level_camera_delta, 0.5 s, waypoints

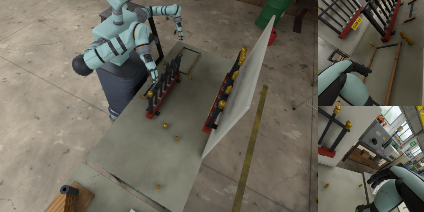R -10 586 541, 6 99 -11, 37 -13 -92, 47, tips 12 10 104, 20 70 105, 5 70 105. L 194 873 1284, 0 100 0, -45 0 89, 81, tips 13 10 103, 20 -88 105, 5 -89 105. Base. Camera 1015, 3 84 54, 100 -4 0

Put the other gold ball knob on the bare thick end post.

R509566466495431505501t500500500i500500500m500500500 L500500500t500500500i500499499m500500500 B500500500
